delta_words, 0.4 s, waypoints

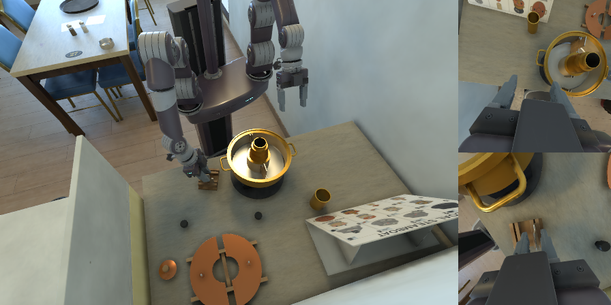R -132 788 427, 34 94 -4, -9 -1 -100, 26. L 199 592 598, 11 89 -45, -97 0 -25, 70. Base. Camera 877, -4 83 56, 100 5 0

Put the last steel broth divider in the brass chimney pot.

R up 7 near 1 close 26 B500500500
